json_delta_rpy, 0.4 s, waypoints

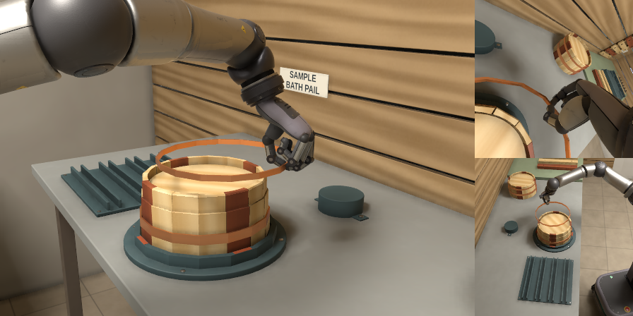R 559 -404 143, -4 15 -99, 26 -95 -16, 0, tips 15 32 91, 16 43 92, 6 38 52, -8 36 47. Base. Camera -49 -771 380, 76 58 -29, 60 -80 0

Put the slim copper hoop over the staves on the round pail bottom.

{"arm": {"position": {"x": 25.1, "y": 47.9, "z": -13.5}, "rotation": {"roll": -0.3, "pitch": -0.3, "yaw": 13.9}, "thumb": {"thumb_x": 4.5, "thumb_y": 25.2, "thumb_z": -21.4}, "index": {"index_x": 6.0, "index_y": -21.8, "index_z": -21.0}, "middle": {"middle_x": 0.0, "middle_y": -0.5, "middle_z": 0.7}, "ring": {"ring_x": 0.0, "ring_y": 0.0, "ring_z": -0.1}}}
